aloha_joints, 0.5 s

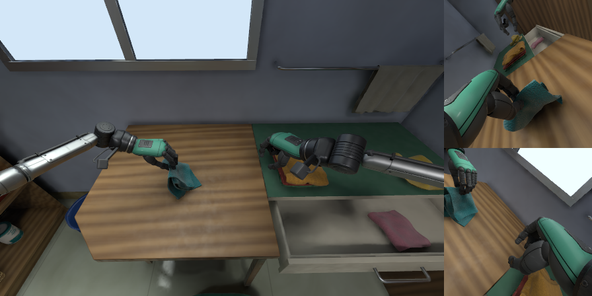R joints 69 72 -85 124 42 -29 44, 469 -137 971, 22 23 -95, 81 49 31, 16, tips 15 25 124, 15 68 125, 7 44 74, -10 40 66, -21 39 60. L joints 58 49 -69 70 131 -63 -90, 510 187 885, 2 -33 -94, -7 94 -33, 2, tips 15 -43 122, 16 -61 126, 3 -59 125, -13 -53 122, -28 -54 109. Torso joints 316. Base. Head 0 41. Camera 109 0 1376, 71 0 -70, 0 -100 0
[1.007, 0.861, -1.207, 1.217, 2.278, -1.106, -1.570, 0.02, 0.015, -0.043, 0.122, 0.016, -0.061, 0.126, 0.003, -0.059, 0.125, -0.013, -0.053, 0.122, -0.028, -0.054, 0.109, 1.205, 1.249, -1.486, 2.168, 0.736, -0.510, 0.769, 0.17, 0.015, 0.025, 0.124, 0.015, 0.068, 0.125, 0.007, 0.044, 0.074, -0.010, 0.040, 0.066, -0.021, 0.039, 0.060, 0.316, 0.000, 0.000, 0.000, -0.001, 0.720]

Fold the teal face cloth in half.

[0.910, 0.879, -1.168, 1.087, 2.426, -1.195, -1.791, 0.00, 0.020, -0.071, 0.106, 0.020, -0.037, 0.116, 0.004, -0.048, 0.120, -0.013, -0.052, 0.121, -0.028, -0.054, 0.109, 1.207, 1.250, -1.485, 2.170, 0.738, -0.513, 0.768, 0.17, 0.015, 0.024, 0.124, 0.015, 0.068, 0.125, 0.007, 0.044, 0.074, -0.010, 0.040, 0.066, -0.021, 0.040, 0.059, 0.316, 0.000, 0.000, 0.000, -0.002, 0.720]
